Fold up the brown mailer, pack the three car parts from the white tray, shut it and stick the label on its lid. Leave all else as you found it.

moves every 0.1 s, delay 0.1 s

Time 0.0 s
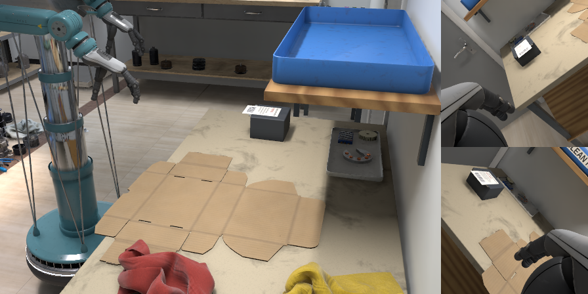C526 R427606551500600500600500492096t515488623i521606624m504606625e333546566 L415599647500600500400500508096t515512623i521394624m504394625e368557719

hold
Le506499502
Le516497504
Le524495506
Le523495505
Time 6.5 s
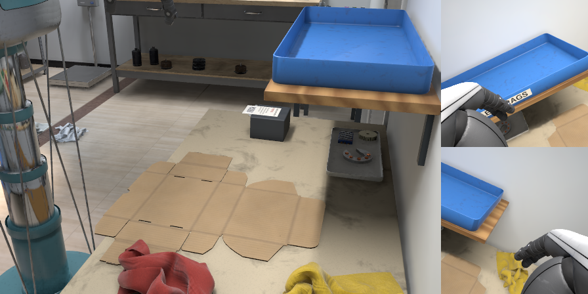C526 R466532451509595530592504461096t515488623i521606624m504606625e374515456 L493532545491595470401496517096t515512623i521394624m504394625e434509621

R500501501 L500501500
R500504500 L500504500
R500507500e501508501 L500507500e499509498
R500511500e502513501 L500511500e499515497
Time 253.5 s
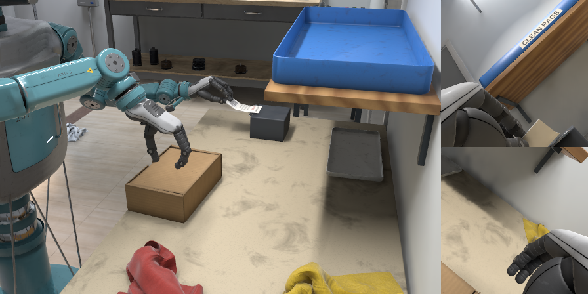C526 R471613472504600506593499463043t515518625i521576625m504576625e391569429 L502628612585547475455588514000t515457624i520446625m504448625e385638648

L473470505500502500500
L476473498500505500500
L480479487500509500500
L486486474500515500500
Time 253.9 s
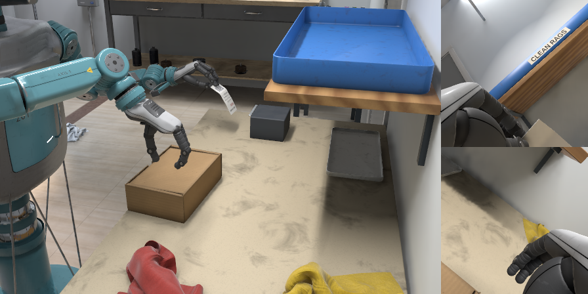C526 R471613472504600506593499463043t515518625i521576625m504576625e391569429 L491617612583547470456588516000t515457624i520446625m504448625e376632655

L490491463499519500500
L493495457499522500500
L494496454500523500500i500511496m501505498
L494497454500524500500
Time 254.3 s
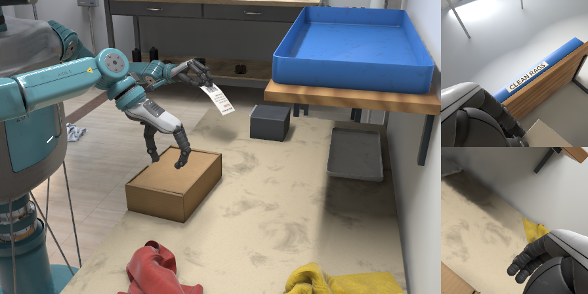C526 R471613472504600506593499463043t515518625i521576625m504576625e391569429 L487613595571547448462588527000t515457624i520446625m504448625e382620664

L494497455500523500500
L495497458500521500500
L495497460500520500500e538484493
L495497461500520500500e535494487
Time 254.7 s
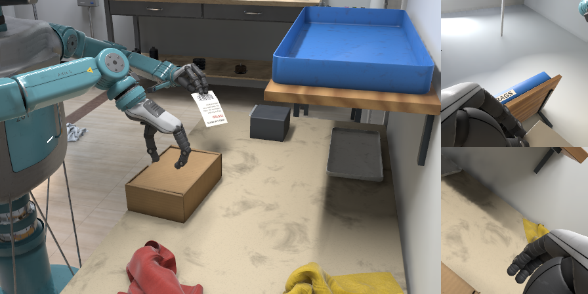C526 R471613472504600506593499463043t515518625i521576625m504576625e391568429 L484612576552547428473588538000t516457624i521447625m505447626e399607667

L495497459500521500500e535501481
L495497456500522500500e538503476
L495497453500523500500e540504470
L495496452500523500500
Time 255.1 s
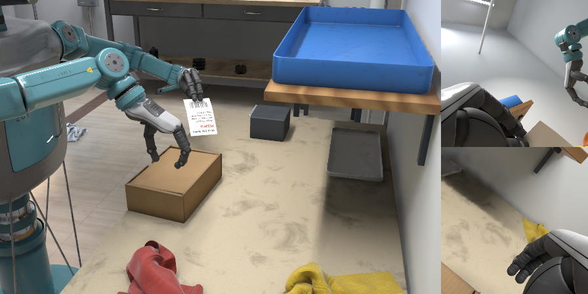C526 R471613472504600506593499463043t515518625i521576625m504576625e391568429 L481611557527547416486589544000t516457624i521447625m505447626e414606660

L495495452500523500500
L495496452500523500500
L495496451501523500500
L495496451501523500500
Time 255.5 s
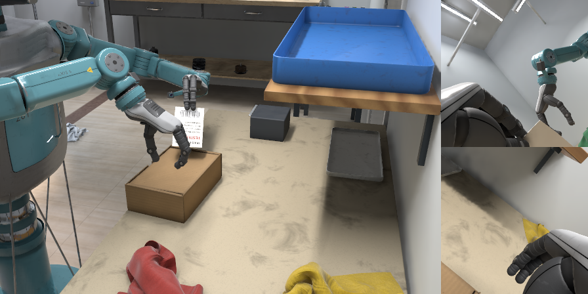C526 R471613472504600506593499463043t515518625i521576625m504576625e391568429 L478609537497546412502589546000t516457624i521447625m505447626e431608643

L495496452500522500500
L496497459500519500500
L497498468500514500500
L498498482500507500500
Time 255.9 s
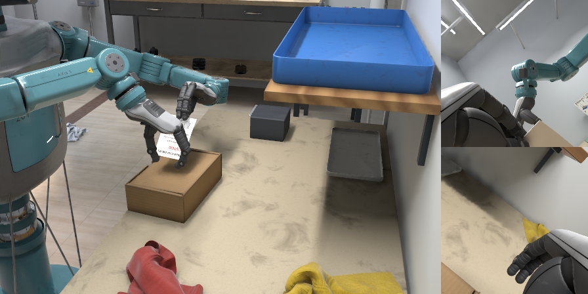C526 R471613472504600506593499463043t515518625i521576625m504576625e391568429 L475608518471547417516588544000t516457624i521447625m505447626e444606618

L500499494500502500500
hold
hold
R499501500 L497512492t499487495m500506497
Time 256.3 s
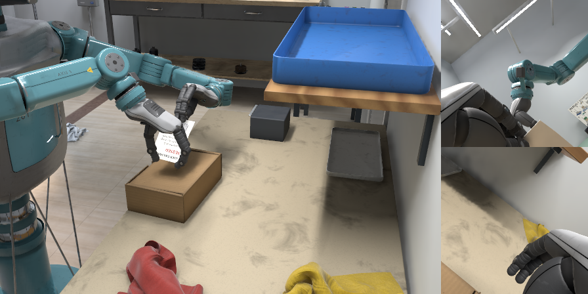C526 R471613472504600506593499463043t515518625i521576625m504576625e391568429 L475607515468547418518588544000t516457624i521447625m505447626e446605611

R497502503 L494523485
R490508514 L495525488
R483514526 L499522497
R483517531 L502522504
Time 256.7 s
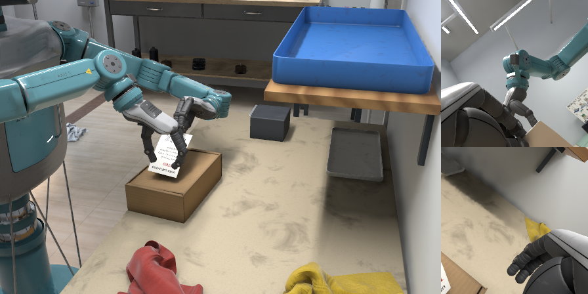C526 R468615476504600506593499463043t515518625i521576625m504576625e391569429 L473616511468547418517588543000t515457624i521447625m505447626e445608607

R488517531 L503523508
R498516529 L504524510
R506516526 L505526512
R509517523e517505518 L505524511
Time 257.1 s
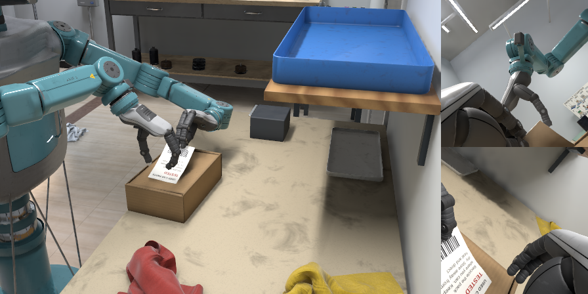C526 R465622488504600506593499463043t515518625i521576625m504576625e396572434 L474626515468547418517588543000t515457624i521447625m505447626e443611605

R508518520 L504519508
R506521514 L502512504
R504523509 L500505502
R502521504
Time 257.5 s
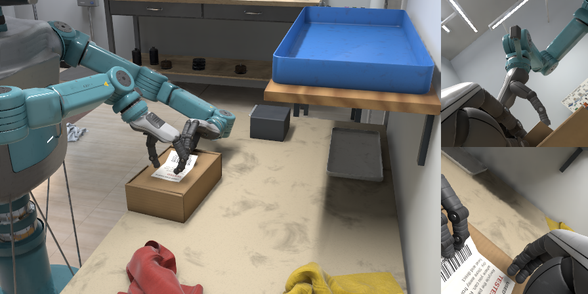C526 R468630496504600506593499463043t515518625i521576625m504576625e402575440 L476632518468547418517588543000t515457624i521447625m505447626e442614603

R500516502
R499510500 L501500500
hold
Ri501500500m500501502
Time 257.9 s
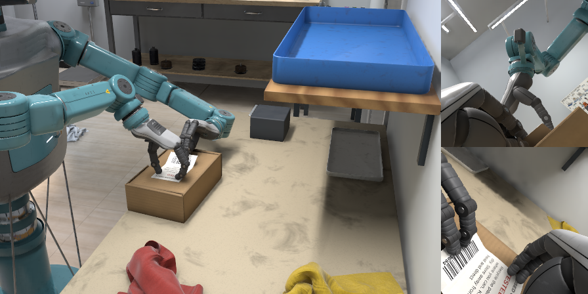C526 R468634496505600506593497463042t515518625i521576625m504575624e402578441 L475633518468547418518588544000t515458624i521448625m505447626e442614603

hold
Ri501500500
Rm500502502
L502501500
L503501500
Rm500503503
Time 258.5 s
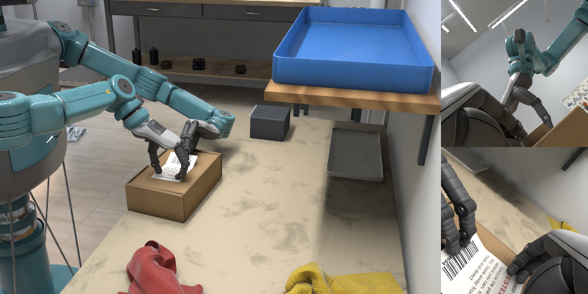C526 R468634496505600505593497463042t515518625i522576625m504575624e403578441 L476633518468547418518588544000t515458624i521448625m505447626e442614603

hold
hold
L502499500t500493498i500504498m500503498
Rm500504503 Lt499500500i500501500m500501500
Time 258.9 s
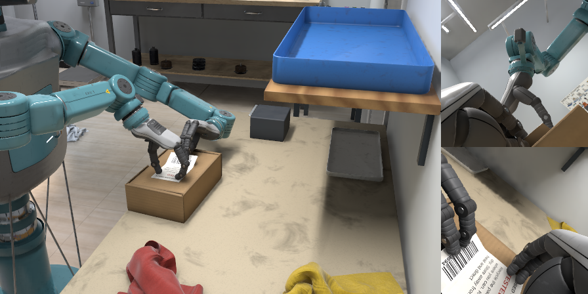C526 R468634496506600505593497463042t515518625i522576625m504574625e403578441 L476633518468547418518588543000t515458624i521448625m505447626e442614602

Rt501500499 L502498500t500501500i500499500m500499500
L502498500t500501500i500498500m500498500
Rm500505503 L502498501t500502500i500497500m500497500
L502498501t499502499i500497500m500497500
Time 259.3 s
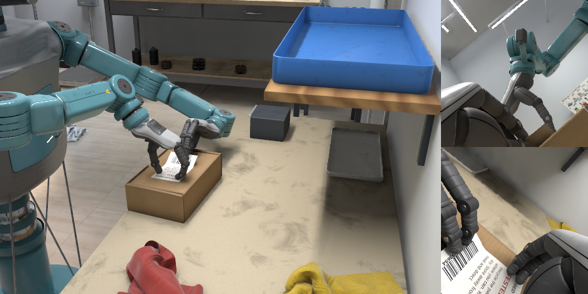C526 R468634496506600505593496463042t516518624i522576625m504574625e403578441 L476632518468547418518588544000t516460625i521446625m505446626e442614603

Rt499500501m500506503 L502498501t499508499i500492500m500492500
L502497502t499515498i500487500m500488499
Rm500507503 L503496502t499517498i500487500m500488499
L503497503t499515498m500492500
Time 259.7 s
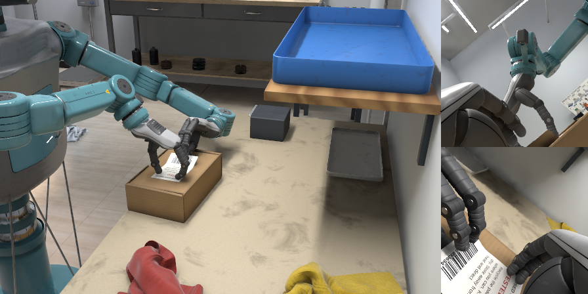C526 R468634497506600505593496463042t515518624i522576625m504575625e403578442 L476631517468547418518588543020t516470624i521436625m504436625e443613603

L503498504t499513499
L504499506
L507500512
Rm499506503 L509500519t499507501
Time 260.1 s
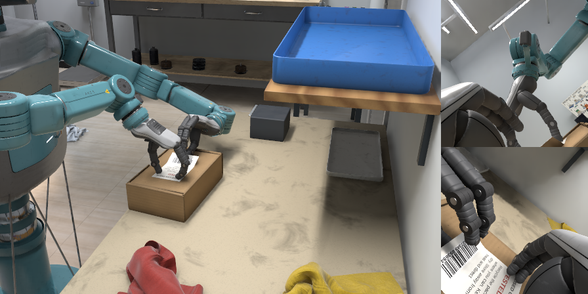C526 R468634497506600506593496464043t515518625i522576625m505575625e403578442 L476629518468547418518589543034t515479623i521430625m504430626e443613604

L511499525
Rm499507503 L511497527502499501500t500504502
Rm499507503 L513491535504494503500t500502502
Rt501500499 L514484544507489505500t500500501
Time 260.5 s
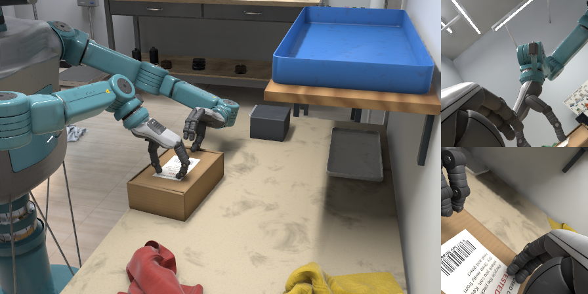C526 R468634497506600505593496464043t515518625i522576625m505575625e403578442 L480628529469548418516588545038t514483624i521430625m504430626e443611609

L514479549508487506500t501495500
Rm498507504 L514479547508487506500t501494500
L512482539506489505500t501494500
Rt500500501 L509487529505492503500
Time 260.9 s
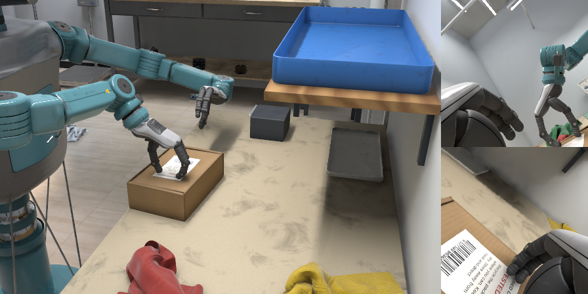C526 R468633497506600505593496464042t516518624i522576625m504575625e403578442 L486619549480555419499583556034t515479624i521430625m504430626e439606632

L506493515503496502500
hold
hold
Rm498508502
hold
